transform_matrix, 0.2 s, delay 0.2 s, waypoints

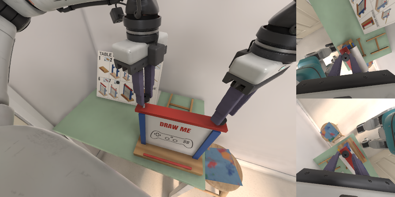R 405 -47 299, 0 0 -100, -86 51 0, 52. L 351 172 307, 0 0 -100, 99 -14 0, 30. Base. Camera 141 40 543, 62 35 -70, 49 -87 0
right matrix: -0.511 -0.860 0.001 0.405 -0.860 0.511 0.002 -0.047 -0.003 0.000 -1.000 0.299; gripper: 0.052
left matrix: 0.136 0.991 -0.002 0.351 0.991 -0.136 -0.001 0.172 -0.001 -0.002 -1.000 0.307; gripper: 0.030
base: 0.000 0.000 0.000

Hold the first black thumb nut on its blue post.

right matrix: -0.516 -0.856 -0.002 0.406 -0.856 0.516 0.001 -0.046 0.000 0.003 -1.000 0.283
left matrix: 0.138 0.990 -0.003 0.352 0.990 -0.138 0.004 0.177 0.004 -0.004 -1.000 0.290; gripper: 0.020
